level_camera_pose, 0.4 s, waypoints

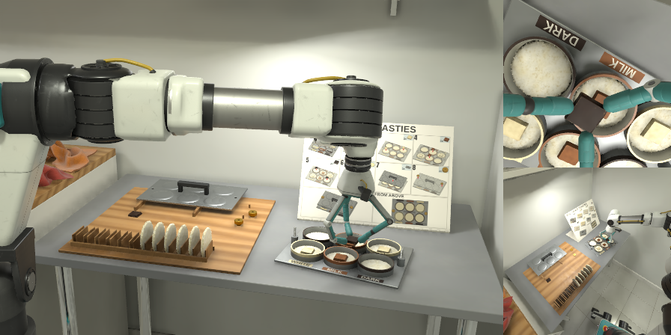R 244 611 1196, 0 100 0, -90 0 43, 32, tips 0 -21 167, 20 12 167, -20 11 167. Base. Camera 1421, 0 32 95, 100 -1 0
R561653549500600500410500543032t500500500i500500500m500500500 B500500500

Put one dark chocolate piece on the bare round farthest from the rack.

R575661544500600500409500542017t500500499i493499497m508499497
